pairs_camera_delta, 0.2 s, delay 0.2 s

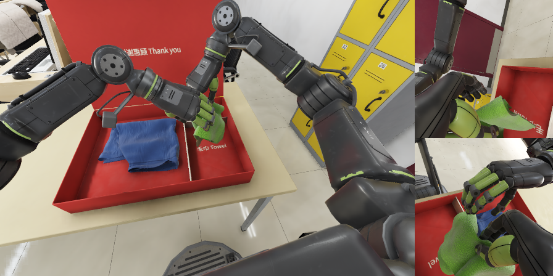R -1 -99 498, 10 59 80, -76 57 -32, 2, tips 18 43 123, 19 61 127, 3 58 127, -12 49 122, -28 51 109. L -36 -42 447, 28 29 92, -90 -26 35, 59, tips 15 -10 124, 21 -84 125, 4 -84 125, -13 -85 121, -28 -86 109. Base. Head -16 49. Camera 523, 0 -66 -75

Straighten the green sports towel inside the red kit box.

R: position x=+0 y=+0 z=+0 rotation rx=+0.0 ry=-0.1 rz=+0.0 grip=-2 thumb thumb_x=+3 thumb_y=+33 thumb_z=-18 index index_x=+0 index_y=-26 index_z=-11 middle middle_x=+2 middle_y=-13 middle_z=-7 ring ring_x=+0 ring_y=+0 ring_z=+0 little little_x=+0 little_y=+0 little_z=+0 | L: position x=-1 y=+2 z=+10 rotation rx=-0.2 ry=+4.5 rz=+1.0 grip=-1 thumb thumb_x=+0 thumb_y=+0 thumb_z=+0 index index_x=+0 index_y=+0 index_z=+0 middle middle_x=+0 middle_y=+0 middle_z=+0 ring ring_x=+0 ring_y=+0 ring_z=+0 little little_x=+0 little_y=+0 little_z=+0 | base forward=+0 left=+0 turn_left=+0.0
